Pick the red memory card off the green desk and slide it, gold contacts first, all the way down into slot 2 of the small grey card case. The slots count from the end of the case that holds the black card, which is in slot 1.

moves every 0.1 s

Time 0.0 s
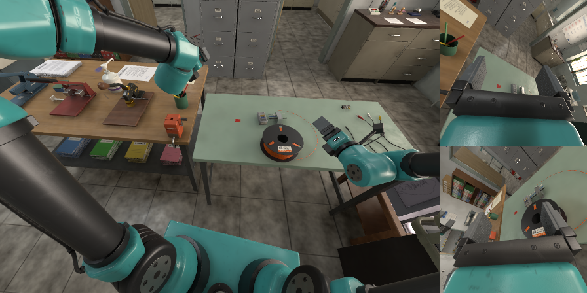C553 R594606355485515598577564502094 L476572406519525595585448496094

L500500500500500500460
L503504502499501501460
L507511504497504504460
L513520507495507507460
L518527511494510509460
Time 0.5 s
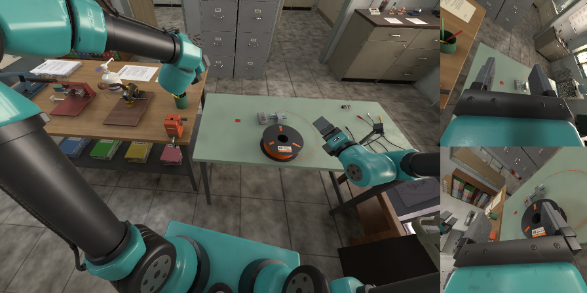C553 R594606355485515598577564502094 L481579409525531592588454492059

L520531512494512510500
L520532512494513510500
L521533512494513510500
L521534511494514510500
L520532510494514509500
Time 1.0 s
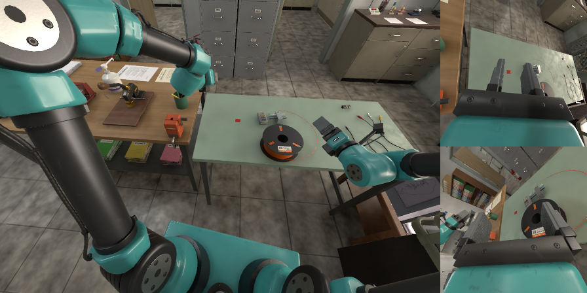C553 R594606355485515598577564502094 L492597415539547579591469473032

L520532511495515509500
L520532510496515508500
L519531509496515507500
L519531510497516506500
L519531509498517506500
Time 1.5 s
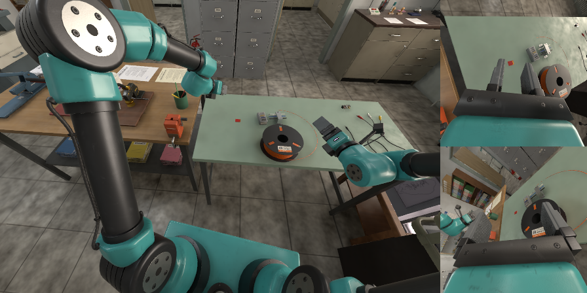C553 R594606355485515598577564502094 L503615421553559561583479449032

L518529509498517505500
L517529508498517504500
L516530508499517503500
L516527507500517502500
L516527507501518502500
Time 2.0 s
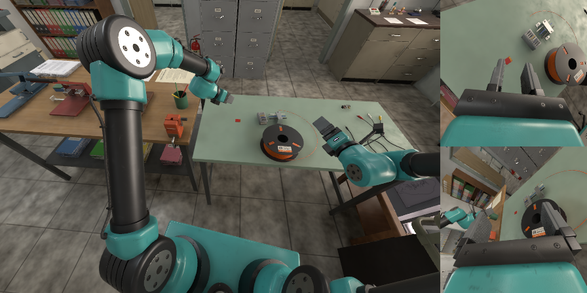C553 R594606355485515598577564502094 L513630425566564540563483424032

L515527506501518501500
L514525505501517500500
L513525505502517500500
L512524504503517499500
L511523504504517498500
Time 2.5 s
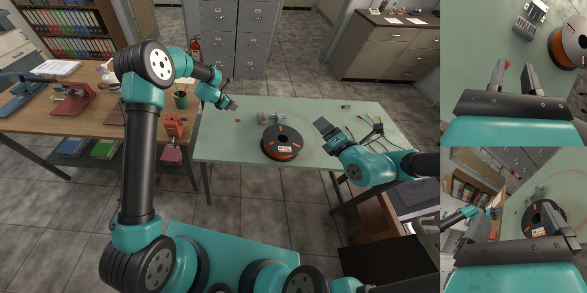C553 R594606355485515598577564502094 L520644428576562519534487407032

L510521504504517497500
L509520503504517497500
L508520503505517496500
L507518502505516495500
L506515502505514495500
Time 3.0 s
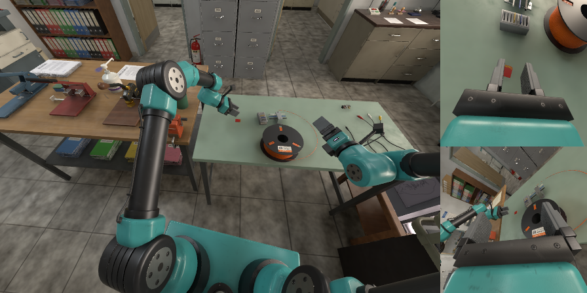C553 R594606355485515598577564502094 L525655429583555499503495400032

L505512501505511496500
L503509501503508497500
L502507500502506497500
L501504500
L501502500501501500500
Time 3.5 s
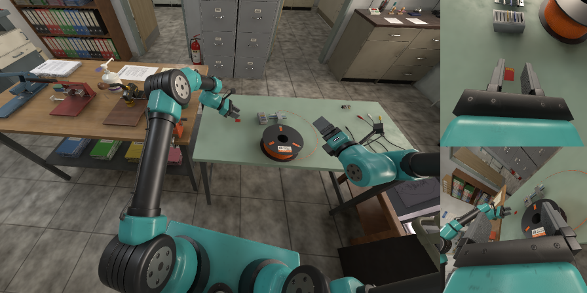C553 R594606355485515598577564502094 L526659429585551492491500400032

hold
L500499500500500500500
hold
L500507501
L500517502
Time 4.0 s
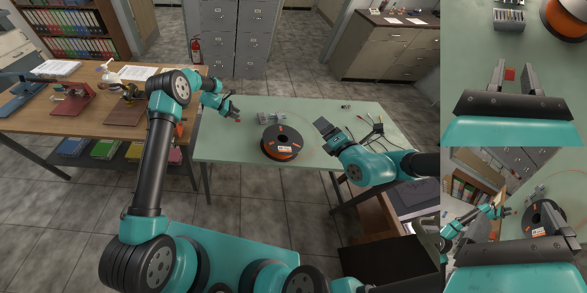C553 R594606355485515598577564502094 L526661430585552492491500400032

L500520502499499500500
L500517501
L500510500
hold
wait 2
L499501500
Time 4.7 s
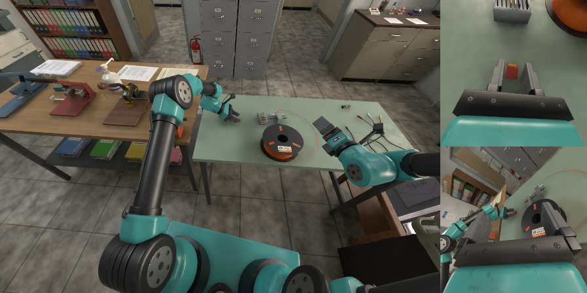C553 R594606355485515598577564502094 L526667430585551492492499400032

L499502500
L500503500501499500500
L500503500
L500503500
hold
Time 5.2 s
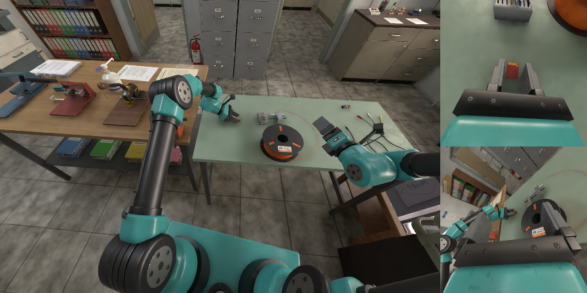C553 R594606355485515598577564502094 L526668430585552494492500400032

L500500500
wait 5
L500500500500500500497
hold
L500500500500500500496
hold
L500500500500500500497
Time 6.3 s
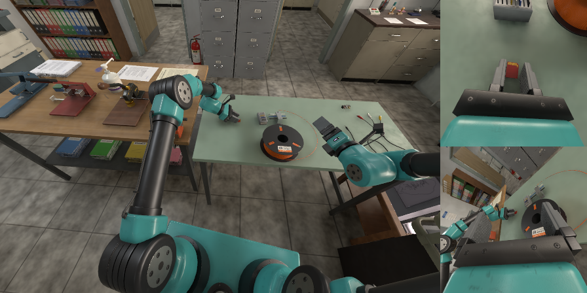C553 R594606355485515598577564502094 L526668430585552493492500400028

hold
L500500500500500500497
hold
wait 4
L501491500
L502482500501501501500
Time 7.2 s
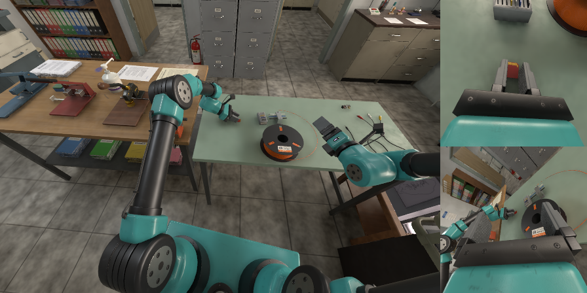C553 R594606355485515598577564502094 L526666430585552493492500400023

L504478499505505505500
L507479498509509509500
L510482497510511511500
L510485497510511511500
L511486497511511510500
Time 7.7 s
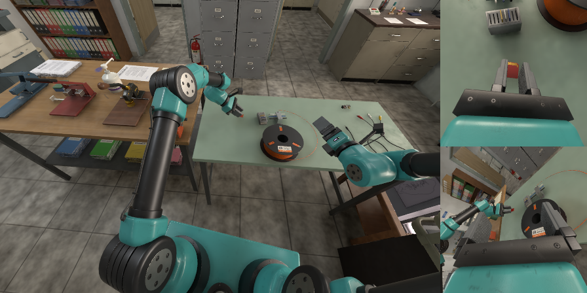C553 R594606355485515598577564502094 L530656429575565489475512404023

L512487497511510510500
L514488496511511511500
L515490496510510511500
L516492496510510511500
L516493497511511511500
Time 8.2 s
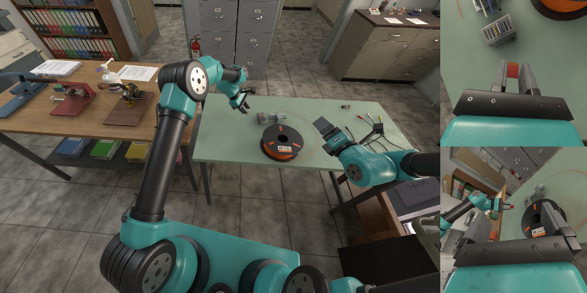C553 R594606355485515598577564502094 L537650427560579490456523413023

L516494497511511511500
L517495496511510510500
L517497496511510510500
L517498497510510511500
L517499497510510511500
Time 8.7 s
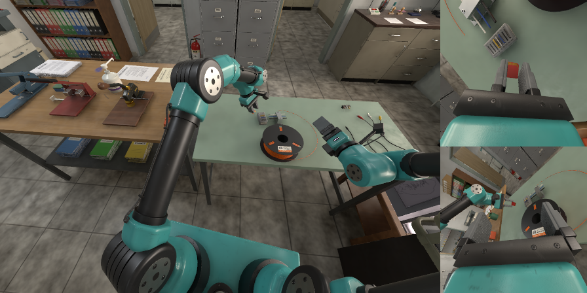C553 R594606355485515598577564502094 L546648425539592498432528432023

L516500497511511511500
L515500497511511510500
L516501497511510510500
L515502497510510510500
L513504498510510510500
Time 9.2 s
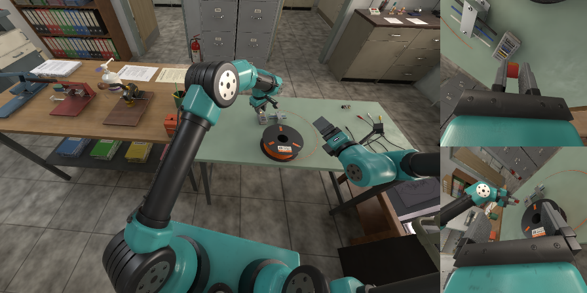C553 R594606355485515598577564502094 L555648423521597511415524453023

L512505498511510511500
L512505498511511511500
L511505498511511510500
L509506499511510510500
L507507499511510510500
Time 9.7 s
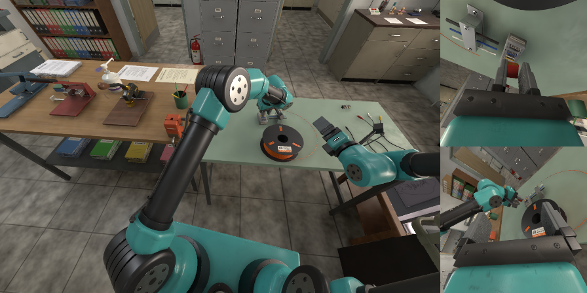C553 R594606355485515598577564502094 L561651423505596529404513475023

L507507499510510510500
L504507500509509509500
L502506500507507507500
L501506500505505505500
L501506500503503503500
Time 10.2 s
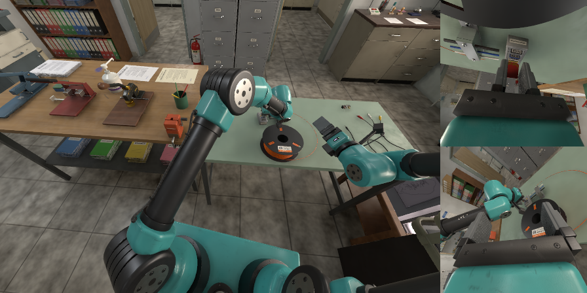C553 R594606355485515598577564502094 L563655422496590543400500491023

hold
hold
hold
L498502499
L496504499500500499500
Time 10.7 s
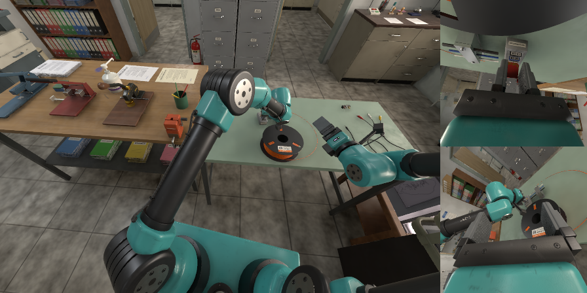C553 R594606355485515598577564502094 L562656422496590544400499492023

L497504499
L499503500
hold
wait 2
L500501500
L500502500500499500500
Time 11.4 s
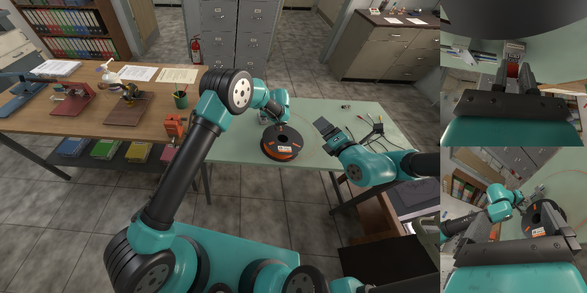C553 R594606355485515598577564502094 L562657422497590544400500492023

L500503500
L500503500
L500504500
L500504500
L500504500
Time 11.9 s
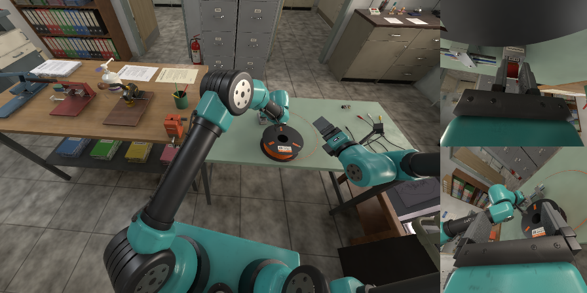C553 R594606355485515598577564502094 L562659422496590544400500492023

L500504500
L501503499
L500503499
L500504500
L500505500
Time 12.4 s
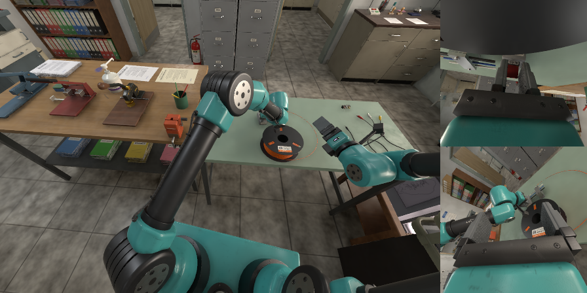C553 R594606355485515598577564502094 L562661422496590544400500492023

L500504499497500500500
L500504498492500500500
L500504498489500499500
L500504499487500499500
L499503500486500499500
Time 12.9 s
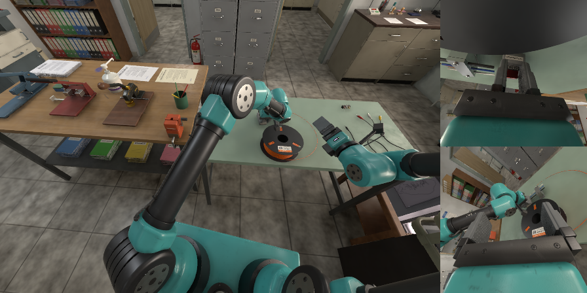C553 R594606355485515598577564502094 L562663421497596529400500492023

L500502500484500499500
L500499500486500499500
L501500499490500500500
L500500499495500500500
hold
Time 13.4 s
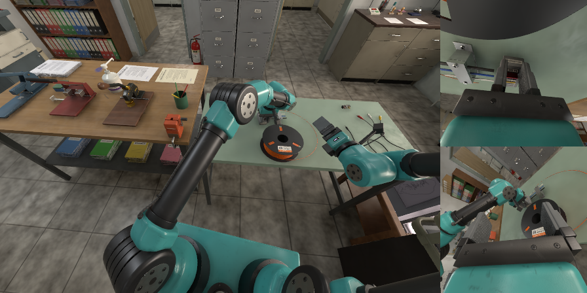C553 R594606355485515598577564502094 L562664421499600509400500492023

hold
hold
L500500501500500500512
hold
L500500500
hold
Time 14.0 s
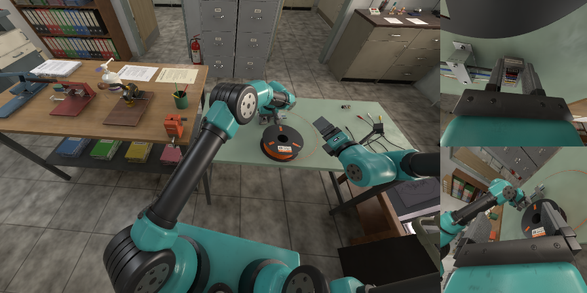C553 R594606355485515598577564502094 L562664421499600509400500492035

L500495500
L500488499501500500500
L500482497506500501500
L500480495512499501500
L501478492516500501500
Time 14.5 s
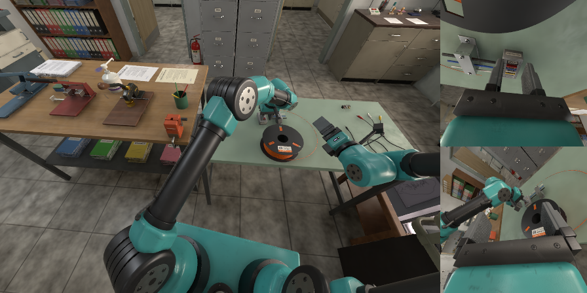C553 R594606355485515598577564502094 L562657420498598518400500491035

L501479489518500501500
L502481485518500501500
L502483482517500501500
L502485482515500501500
L502489485511500500500
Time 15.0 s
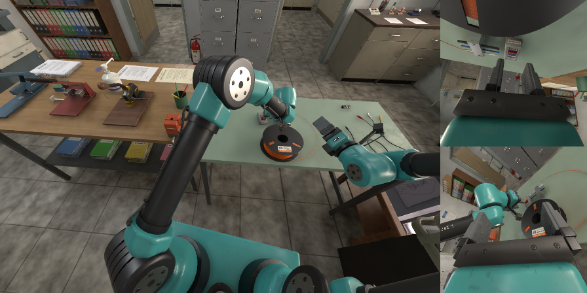C553 R594606355485515598577564502094 L563646412495587549400500491035

L501493491507500500500
L500497496
hold
hold
hold
